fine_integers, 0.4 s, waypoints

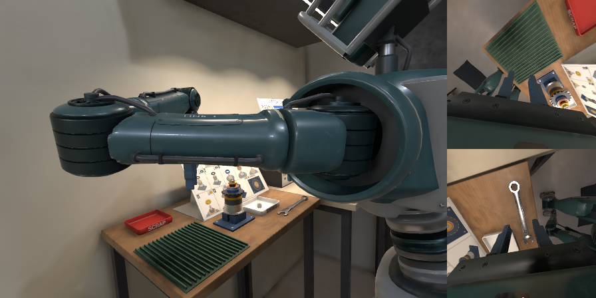R 345 -244 986, -1 -1 -100, -100 1 1, 45. L 403 214 1072, 0 -1 -100, 65 -76 1, 30. Base. Camera -59 558 1227, 70 -71 -13, -72 -70 -6
34454,-24438,98611,22065,-22177,10,4451,40313,21409,107249,29366,10928,17,3031,0,0,0

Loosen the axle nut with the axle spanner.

34415,-24450,91805,22089,-22197,25,3751,40319,21413,107266,29367,10930,14,3031,-14,10,0
